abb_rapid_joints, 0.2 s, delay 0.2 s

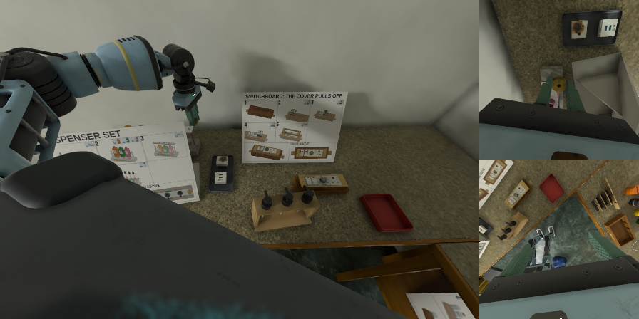R joints -2 139 35 86 135 -97 23, 438 -358 498, 0 0 -100, 0 -100 0, 110. L joints 118 56 -105 82 -83 84 124, 537 411 202, 0 -1 -100, -99 -17 0, 25. Torso joints 470. Base. Head 25 50. Camera 141 33 584, 58 27 -77, 42 -91 0
T_ROB_R: MoveAbsJ [-1.8,138.8,35.4,86.4,134.9,-97.1,23.5], vmax, fine, tool0;
T_ROB_R: g_MoveTo 110.0;
T_ROB_L: MoveAbsJ [118.5,56.3,-105.5,82.0,-82.8,84.0,124.4], vmax, fine, tool0;
T_ROB_L: g_MoveTo 25.1;
Set_torso [469.7];
Set_base [0.0,0.0,0.0];
Set_head [25.0,50.1];

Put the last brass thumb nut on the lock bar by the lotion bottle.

T_ROB_L: MoveAbsJ [116.8,56.9,-105.5,73.7,-83.2,83.2,138.1], vmax, fine, tool0;
T_ROB_L: g_MoveTo 0.0;
Set_base [0.0,0.1,0.0];
